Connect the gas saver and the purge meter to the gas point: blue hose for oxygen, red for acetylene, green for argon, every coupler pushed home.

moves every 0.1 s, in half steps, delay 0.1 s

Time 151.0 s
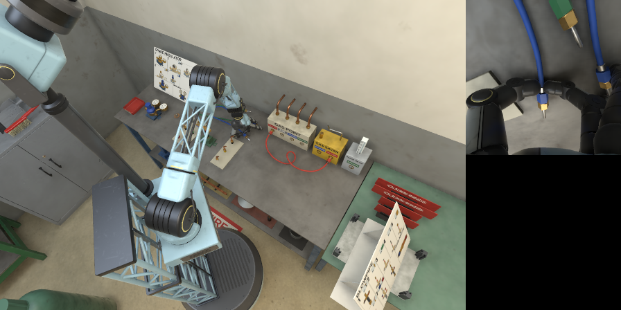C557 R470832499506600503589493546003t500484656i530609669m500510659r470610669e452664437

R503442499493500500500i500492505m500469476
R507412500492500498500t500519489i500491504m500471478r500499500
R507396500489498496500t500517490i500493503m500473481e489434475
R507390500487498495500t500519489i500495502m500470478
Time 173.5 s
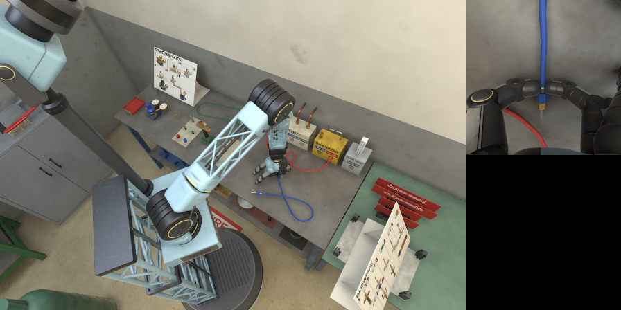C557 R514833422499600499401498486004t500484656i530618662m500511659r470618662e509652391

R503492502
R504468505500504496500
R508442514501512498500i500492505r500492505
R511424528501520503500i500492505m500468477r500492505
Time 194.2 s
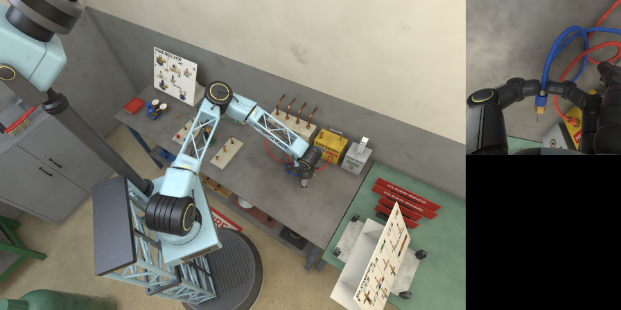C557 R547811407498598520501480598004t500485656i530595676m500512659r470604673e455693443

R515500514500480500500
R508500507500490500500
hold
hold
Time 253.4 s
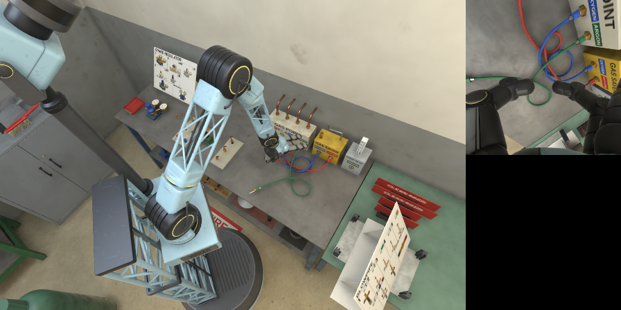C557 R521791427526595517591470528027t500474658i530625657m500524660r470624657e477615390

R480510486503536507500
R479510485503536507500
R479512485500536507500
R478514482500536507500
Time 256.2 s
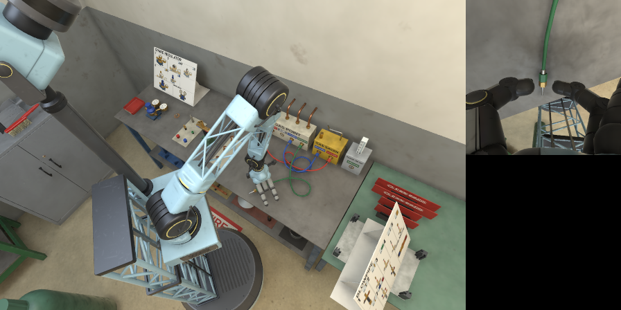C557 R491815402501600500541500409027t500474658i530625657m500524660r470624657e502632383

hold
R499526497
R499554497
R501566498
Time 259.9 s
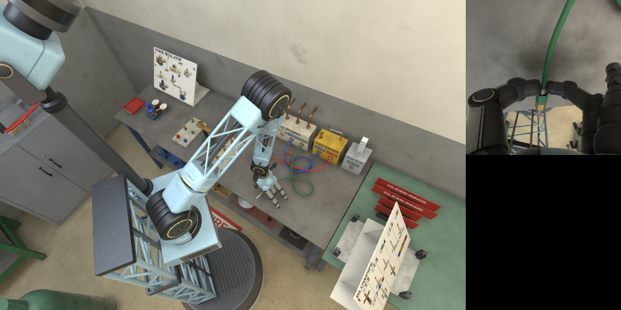C557 R499823394506600496573493432004t500485656i530606671m500512659r470604673e504639387

R529494478492464490500i500494503
R530494478493464489500r500497501
R528496480494464487500r500495502
R533498480494464487500i500496501r500495502
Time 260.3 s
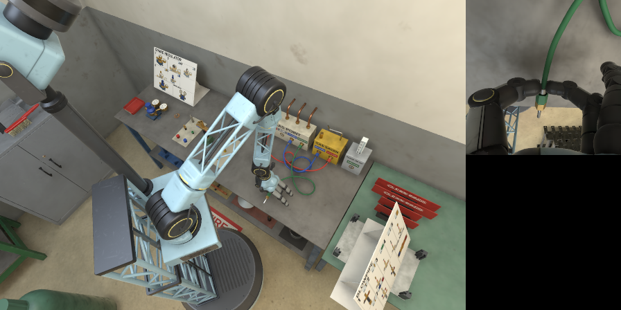C557 R506821389516599494589483458004t500485657i530599675m500512659r470599675e501637390

R533498480494464487500
R535498481496464488500i500497501r500498501
R537498480498464487500
R539500481499464490500
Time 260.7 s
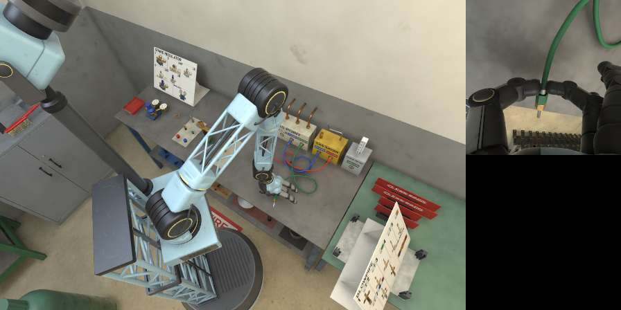C557 R514821385526597496595474485004t500485657i530595676m500512659r470595676e504638387

R541500483500464493500
R543500484501462494500
R544500485502462497500
R544500485501462498500
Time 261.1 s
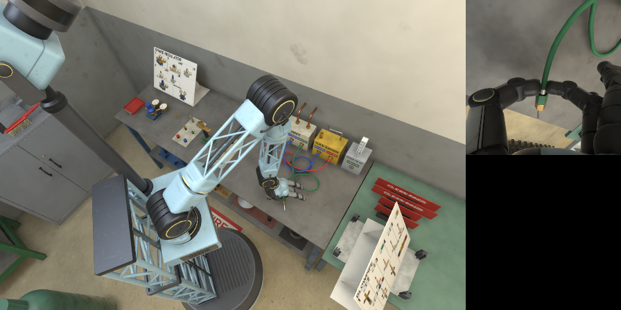C557 R523821381530595504595470512004t500485657i530595676m500512659r470595676e510639379

R545498487501462498500
R547498488501462498500
R548500489500464500500
R549500492500464500500
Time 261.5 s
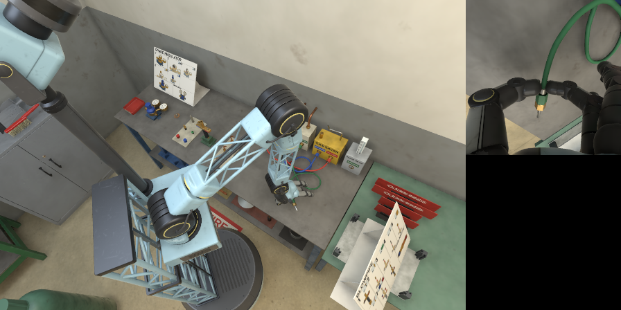C557 R532821379529595511588469535004t500485657i530595676m500512659r470595676e514639371

R548500494502462501500
R550498495502462501500
R550498495500462500500
R549500499500462500500
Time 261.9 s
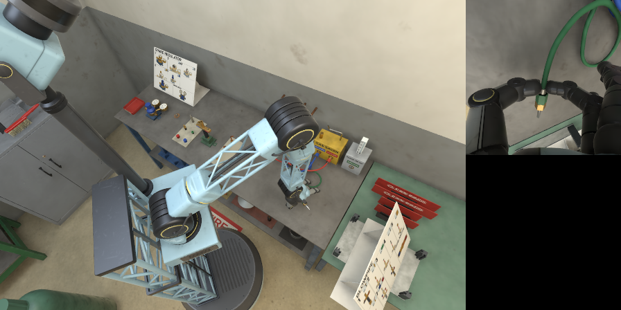C557 R542821378524595519575470559004t500485657i530595676m500512659r470595676e519639359

R548500501502462501500
R551500500503462499500
R550498502503462499500
R548498505502462501500
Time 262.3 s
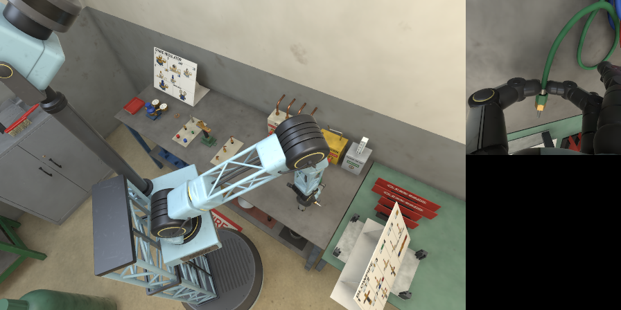C557 R553821379518595525555470578004t500485657i530595676m500512659r470595676e524641344

R549498508502462501500
R549500508502462501500
R548500510500462500500
R547500512501462498500
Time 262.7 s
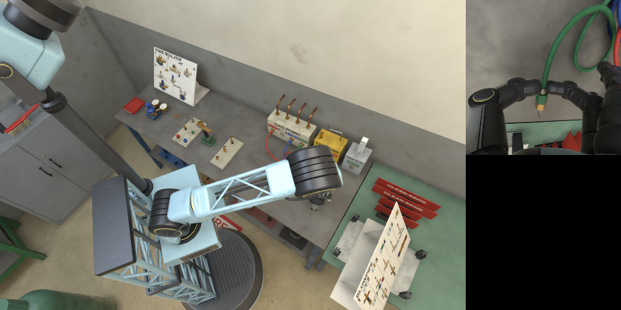C557 R563821380509595528531470590004t500485657i530595676m500513659r470595676e529647325

R547500514503462499500
R547498514502464501500
R547498514502464501500
R545500518503462499500
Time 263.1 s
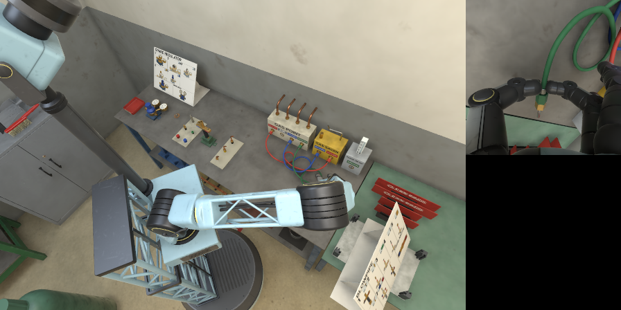C557 R573821383501595530504470595004t500486657i530595676m500513659r470595676e533659308

R543502518503462499500
R542500520502462501500
R539500524500462500500
R538502523501464498500
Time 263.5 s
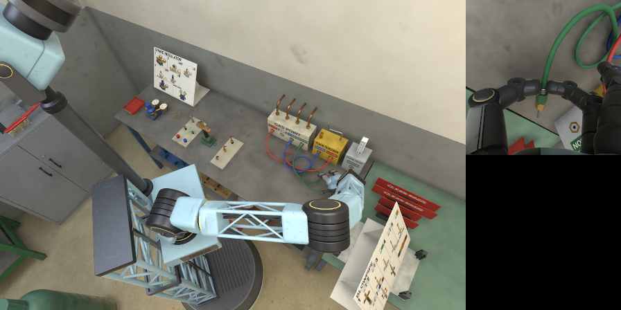C557 R582821387492595530476469592004t500486657i530595676m500513659r470595676e536674300

R538502523501464498500
R537502524500462500500
R536502526500462500500
R533504527500462500500
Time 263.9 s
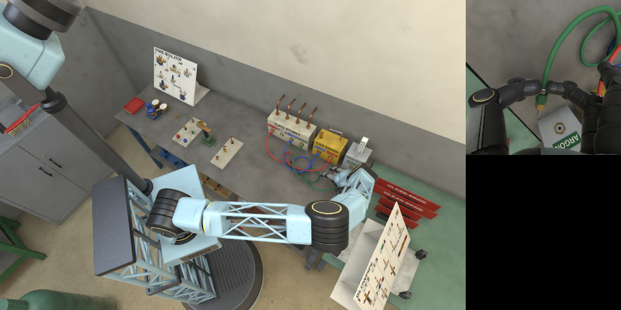C557 R590822392484595526451469582004t500486657i530595676m500513659r470595676e539686303

R531502526500464500500
R528500526501466498500
R524502522499470497500
R519500519498476499500
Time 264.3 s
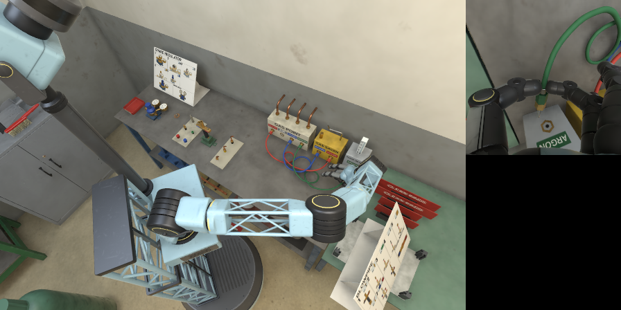C557 R596822397478595522431469566004t500486657i530595676m500513659r470595676e541696312

R515500514500482500500
R508500510500488500500
hold
Rt500517490i500498501m500472482r500498501
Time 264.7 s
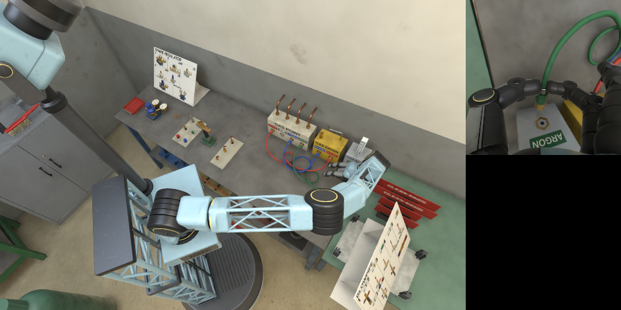C557 R599823400475595519424469557004t500486657i530595676m500513659r470595676e542700319

Rt500514492i500495502m500476486r500495502
Ri500497501r500497501
R501498503501496498500t500517489i500500501m500472480r500499500
R500498507505492496500t500520487i500502499m500469477r500502499
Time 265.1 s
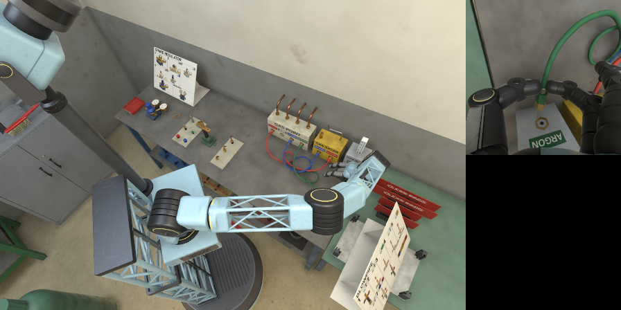C557 R599823400475595518424469557004t500485657i530591677m500513660r470591678e542700319

R502500508506488494500t500519488m500469478
R504502505508488495500t500516490i500497501m500474482r500498501
R506502506507492497500t500513493i500494503m500478487r500494503
R507500509504496498500t500510495i500495502m500483491r500495502
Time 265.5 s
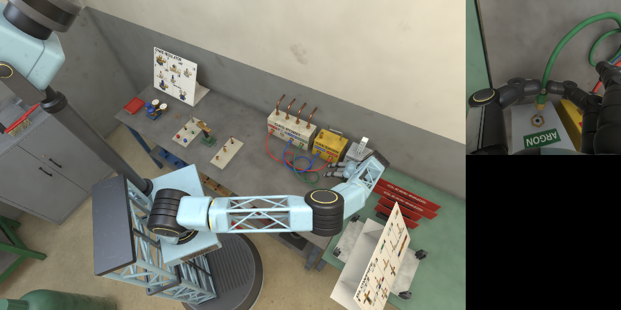C557 R599823401477595521419470549004t500485657i530592677m500513660r470592677e542701318

R508498510i500501500r500501500
R507500509i500504498r500504498
R505500508t500512493i500505498m500480488r500505498
R507500509t500515491m500476485
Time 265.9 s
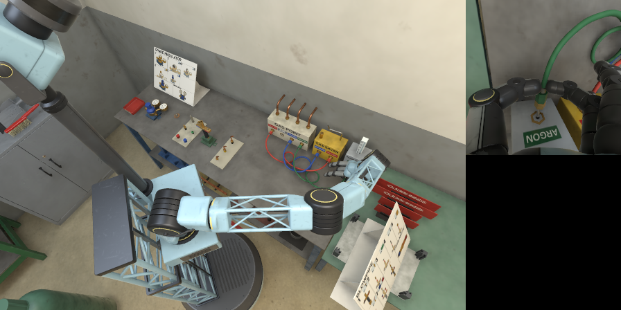C557 R601823403478595521418470548005t500485658i530591678m500513660r470591678e542702319

R509498512t500517490i500502499m500474482r500502499
R508500514t500518488m500471479
R507500511t500516490m500473482
Rt500518488m500471479
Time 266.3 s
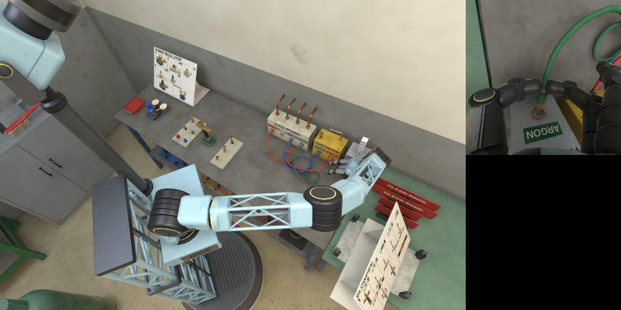C557 R603823405477595521418470548004t500486658i530593677m500513660r470593677e542703322

Rt500520486m500468476
Rt500521486i500501500m500467475r500501500
hold
R505500508500500500500t500518488i500499500m500470479r500499500
R509500512500504500500t500515491i500498501m500475484r500498501
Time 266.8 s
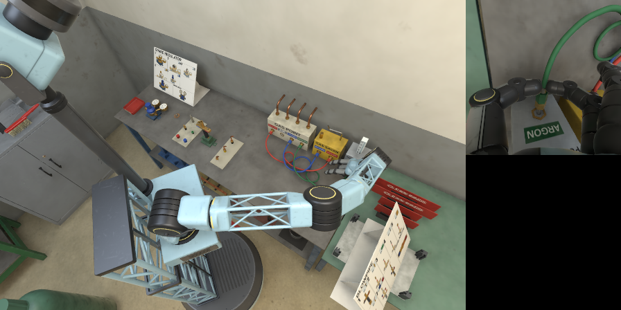C557 R603823406478595522418470548004t500486657i530595676m500513660r470595676e542704323

R512498519500506500500t500512493i500498501m500479488r500498501
R514498520500508500500t500509495m500483491
R514498523t500508496i500501500m500485492r500500499
R518498525t500507496m500486493r500501499
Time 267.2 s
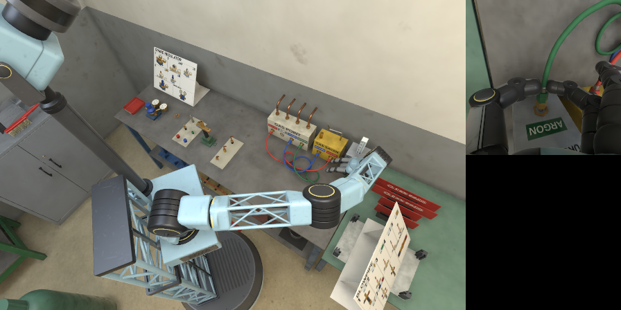C557 R605823408478595523421469552005t500486658i530593677m500514661r470592677e542705325

R517500526i500501499m500487493r500502499
R511500521t500506497m500488494
R509500517
R509500517
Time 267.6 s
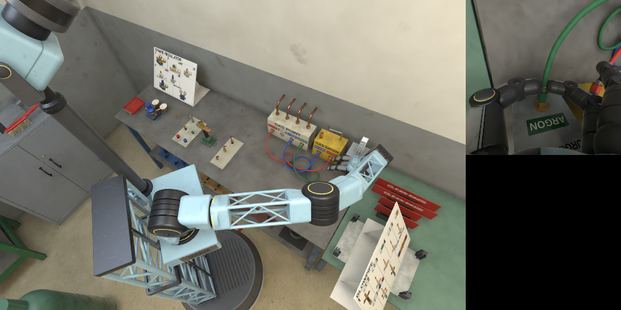C557 R606823410479595523421470553006t500485658i530594677m500514661r470594676e542706328

R506500513t500505497i500501500m500489494
R501500505m500489495e500504500
R497500501e500502493
R495500497
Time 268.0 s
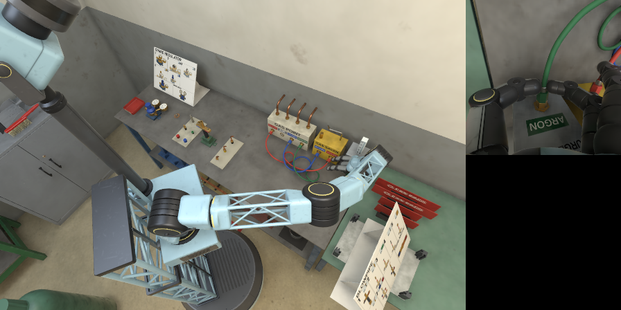C557 R606823410479595523421470553006t500485658i530595676m500514661r470594676e542706327

R494500494
hold
hold
R499500497m500490495r500501500
R499496497500502500500t500502498i500508496m500495496r500508496
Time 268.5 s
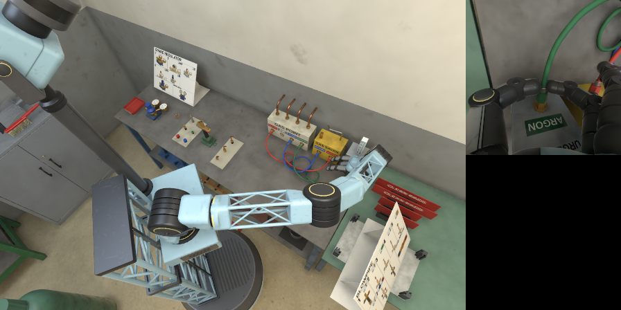C557 R605823410479595523420470552006t500485658i530595676m500514661r470594676e542706326

R500482493t500495499i500519490m500503498r500517491
R502464485500500500500t500491500i500522486m500509499r500522487
R507448481t500490500i500520486m500510500r500519487
R506448483i500511491r500514489
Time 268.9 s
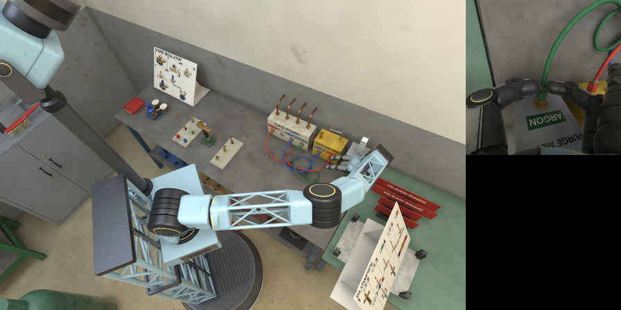C557 R606819408479595523421470553012t500481657i530613667m500516659r470611668e542702324

R505454484t500497500i500510492
R504460486i500505496
R502476492
Ri500501499
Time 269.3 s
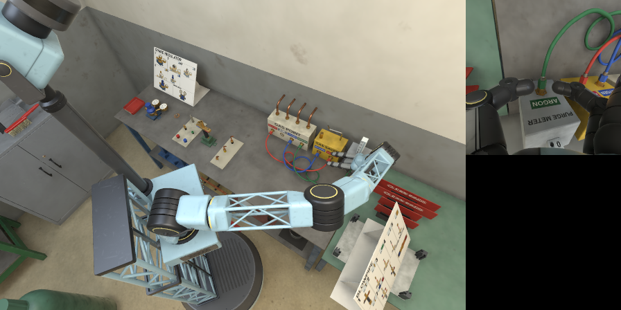C557 R607808404479595523421470553026t500474657i530624658m500524660r470624657e541694320

R500502500i500501499
hold
Rt500500501m500500501
Rt500492508i500496503m500508507r500496503
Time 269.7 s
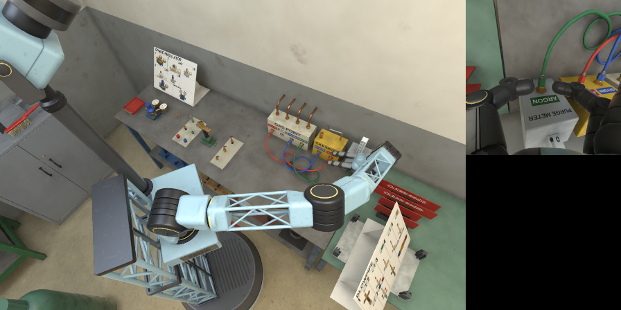C557 R607808404479595523421470553026t500474658i530624657m500524660r470624657e541695320

Rt500474518i500485511m500528518r500485511
Rt500451519i500474517m500551518r500474517
Rt500446511i500472516m500555509r500472516
hold
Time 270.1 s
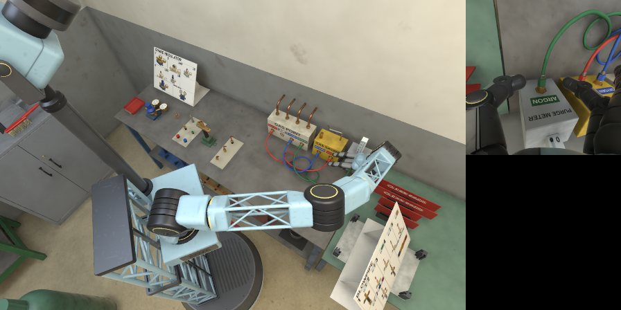C557 R607808404479595523421470553079t500451675i530610668m500553678r470610668e541695320

Rt500477497i500490505m500517498r500490505
Rt500489497m500505499
Rt500495498m500502499
R498496499498500499500t500500499i500498500m500499499r500498500
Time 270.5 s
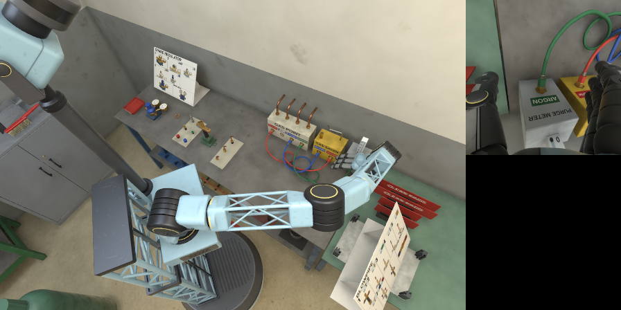C557 R607808404479595523421470553152t500409677i530591678m500590679r470591678e541695320

R490478489495500492500t500504500i500494500m500495500r500494500
R481456477493502484500t500507500i500492500m500492500r500492500e490432454
R479438462494502475500t500509500i500491500m500490500r500491500e481410430
R478432452496502472500t500510499i500490499m500490499r500490499
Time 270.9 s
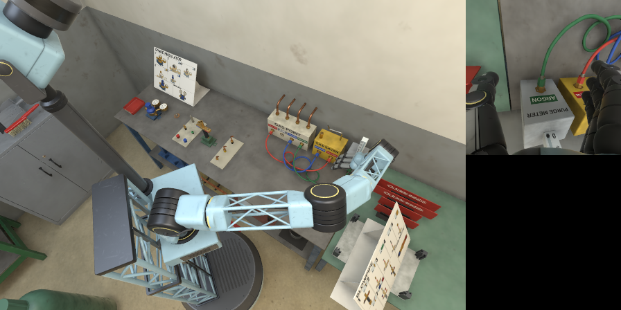C557 R605802401487597519419478554146t500414677i530583678m500583679r470583678e539682311

R480430448496502472500t500508499i500490499m500490499r500490499
R480432444494502471500t500507500i500490500m500490500r500490500
R480434439495502469500t500506500i500490500m500490500r500490500
R481432438497500470500t500507499i500489500m500490500r500489500
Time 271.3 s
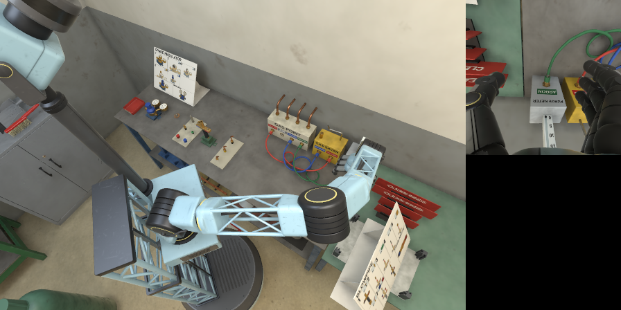C557 R601787389510598516417499556123t500424676i530570678m500570678r470570678e530655302

R485432435496500472500t500508499i500489500m500489500r500489500e440390476
R487432432496500472500t500508499i500489500m500489500r500489500e436394483
R489430428495498474500t500509500i500489500m500489500r500489500e431398491
R492430420492498479500t500509500i500489500m500489500r500489500e432410489
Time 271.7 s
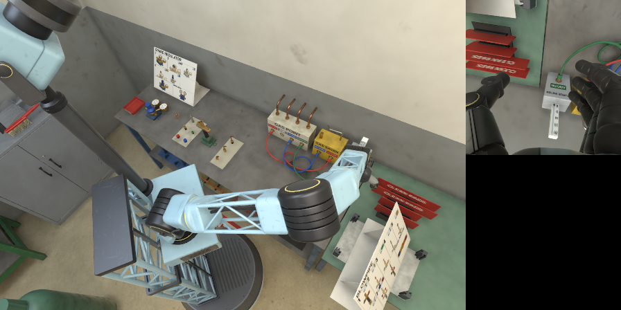C557 R599774377529595514419517556103t500432676i530558678m500558678r470558678e520636298

R494436417490500485500t500510500i500489500m500489500r500489500e437428481
R499446413490504494500t500510500i500488500m500488500r500488500
R500456407488506504500t500511500i500488500m500488500r500488500
R498466403486506512500t500510500i500495500m500495500r500495500
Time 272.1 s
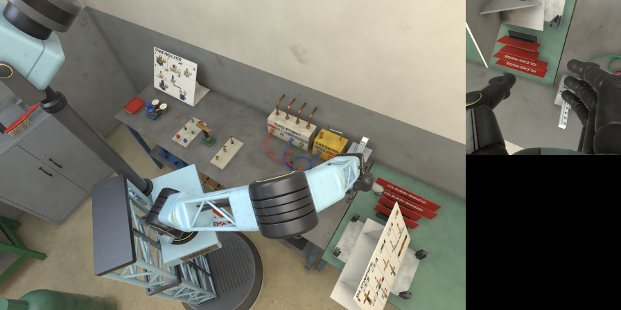C557 R597759356540591506422530555076t500444676i530543678m500543678r470542678e504619293

R494474401484508516500t500510500i500495500m500495500r500495500e478494459
R493480398482508515500t500511500e482498464
R493482398484508516500t500511500
R493484398485508514500t500509499i500495499m500494499r500495499
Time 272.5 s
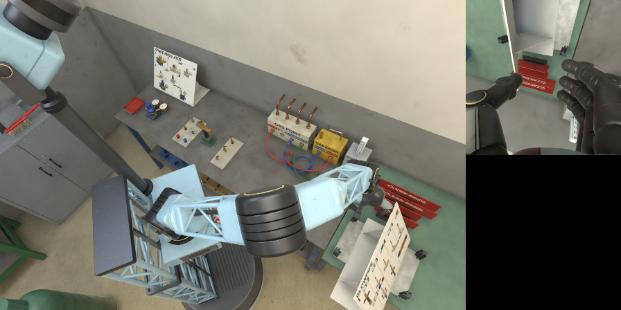C557 R596754337532595496422529555060t500454676i530537678m500537678r470537678e500617286

R494484401487506511500t500501500i500499500m500499500r500499500
R493484410489504507500t500501500e479494473
R494486420492504505500t500502501e479496473
R498488433495502501500t500502500e480494479
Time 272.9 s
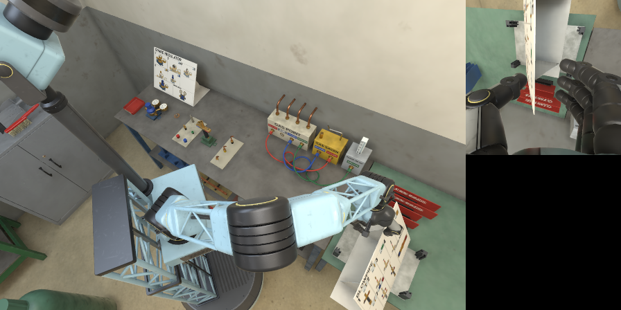C557 R594750316524596486422528556051t500460676i530535678m500534678r470534678e495616280

R501490452e483494485
R501494475e492496493
R500498493e498498499
Re502500501
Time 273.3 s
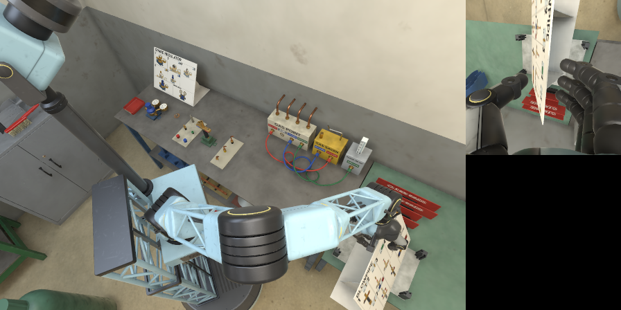C557 R594748305524596483422529556050t500462676i530535678m500535678r470535678e492615276

hold
R500504500498500496500t500502500i500498500m500498500r500498500
R501520503493502491500t500505500i500495500m500495500r500495500
R503538507488502486500t500509500i500491500m500491500r500491500
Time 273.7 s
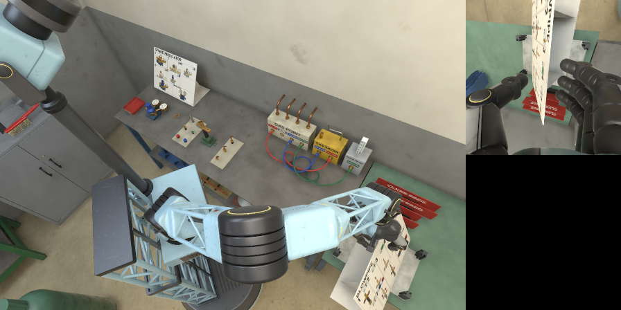C557 R594749304525595483423530556049t500462676i530535678m500535678r470535678e492615277

R508556507485500479500t500511500i500495500m500495500r500495500e530502551
R512570503486500477500t500505500i500495500m500495500r500495500e541516548
R519576495490500482500t500505500i500496500m500496500r500496500e549532534
R526574488493500489500t500505499e551544516
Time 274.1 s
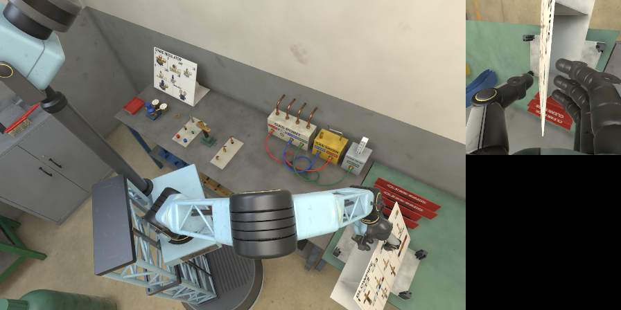C557 R596760305536589474428545553033t500472676i530527678m500527678r470527678e498616286

R525564485t500501500i500500501m500499500r500500501e543546502
R521550485t500502500i500499500m500499500r500499500e534540494
R513530489t500509498i500495499m500495499r500495499e519524495
Rt500500501i500499499m500499500r500499499e508510498
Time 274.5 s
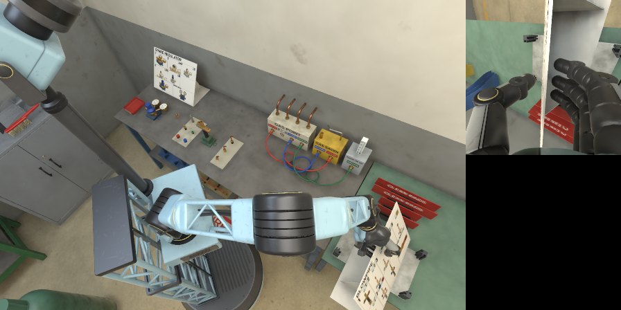C557 R601775302540587471430550551026t500475675i530525678m500524678r470525678e508626287

R500500500498500499500
Rt500499501i500500501m500500501r500500501
Rt500504500i500496500m500496500r500497500
Rt500505500i500496500r500496500
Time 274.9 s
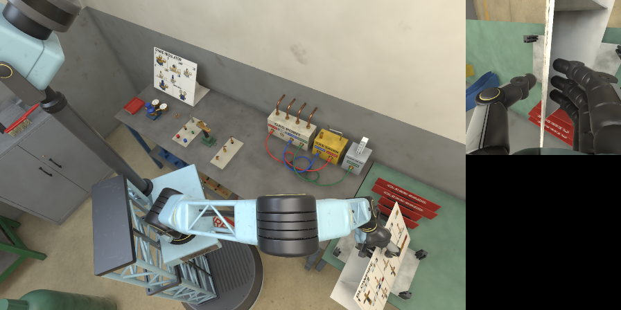C557 R602775302541586470430550551024t500476676i530524678m500523678r470523678e508626287

Rt500505500i500495500m500495500r500495500
Rt500505500i500496500m500495500r500496500
Rt500505500i500496500r500496500
Rt500505500i500495500m500495500r500495500
